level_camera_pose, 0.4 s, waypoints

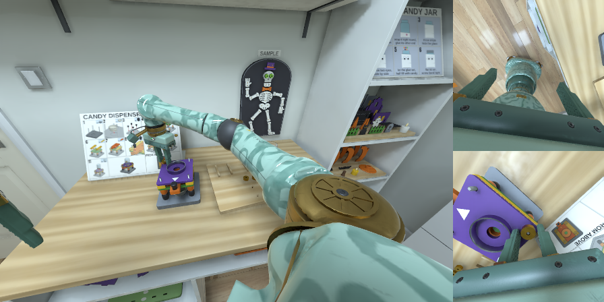R -250 353 500, 0 100 0, -91 0 42, 32. L -279 193 54, 0 100 0, 51 0 86, 110. Base. Head -60 32. Camera 478, 0 53 85, 100 0 0
R438588375500600500409500542032 L430548263500600500551500586110 B500500500 E500500

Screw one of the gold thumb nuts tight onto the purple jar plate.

R438588375500600500411500454032
